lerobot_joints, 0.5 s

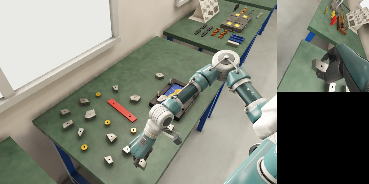R joints 102 23 -114 114 99 -31 -11, 383 116 936, 0 1 -100, -8 100 1, 13, tips 15 28 124, 16 68 125, 7 45 63, -10 41 57, -22 41 51. Torso joints 694. Base. Camera 98 374 1696, 56 -45 -69, -61 -79 2
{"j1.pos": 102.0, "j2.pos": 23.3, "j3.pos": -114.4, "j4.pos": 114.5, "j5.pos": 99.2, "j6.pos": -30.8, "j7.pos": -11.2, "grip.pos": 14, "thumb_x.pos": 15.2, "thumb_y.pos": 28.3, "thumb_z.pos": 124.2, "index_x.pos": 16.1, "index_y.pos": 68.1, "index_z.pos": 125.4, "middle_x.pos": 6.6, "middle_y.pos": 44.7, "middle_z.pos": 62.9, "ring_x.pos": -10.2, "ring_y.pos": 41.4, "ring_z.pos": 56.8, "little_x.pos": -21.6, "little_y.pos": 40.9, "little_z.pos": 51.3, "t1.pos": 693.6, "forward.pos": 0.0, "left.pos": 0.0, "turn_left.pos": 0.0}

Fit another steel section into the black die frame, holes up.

{"j1.pos": 110.9, "j2.pos": 39.7, "j3.pos": -120.9, "j4.pos": 126.4, "j5.pos": 69.2, "j6.pos": -34.5, "j7.pos": 39.8, "grip.pos": 0, "thumb_x.pos": 17.1, "thumb_y.pos": 48.5, "thumb_z.pos": 117.8, "index_x.pos": 18.5, "index_y.pos": 47.7, "index_z.pos": 118.9, "middle_x.pos": 6.6, "middle_y.pos": 44.5, "middle_z.pos": 63.2, "ring_x.pos": -10.3, "ring_y.pos": 42.3, "ring_z.pos": 56.4, "little_x.pos": -21.4, "little_y.pos": 41.2, "little_z.pos": 50.9, "t1.pos": 693.4, "forward.pos": 0.1, "left.pos": -0.2, "turn_left.pos": 0.0}
